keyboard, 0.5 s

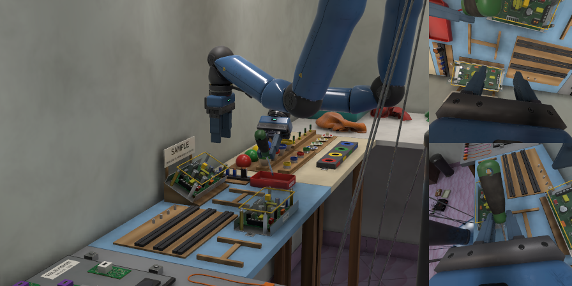R 151 494 1845, -32 65 -69, -91 1 42, 26. L 16 433 1811, 0 100 0, -42 0 -91, 60. Base. Camera 650, 0 24 97, 100 1 0

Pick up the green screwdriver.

R> a40 r14 s32 k17 j9 x26
